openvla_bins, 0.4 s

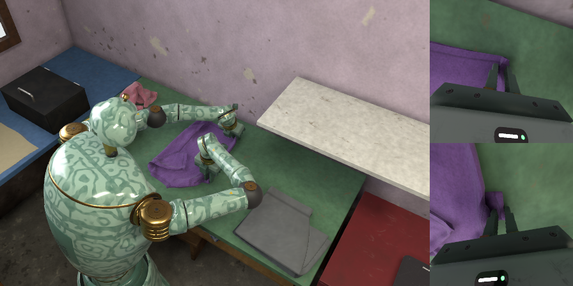R -24 148 1633, 0 69 72, 83 40 -38, 15. L 99 -29 1802, 27 43 86, 82 37 -44, 15. Base. Camera 1296, 0 -69 -72

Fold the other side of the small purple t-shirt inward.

127 128 129 128 129 127 16 125 127 129 128 129 127 14 128 128 128
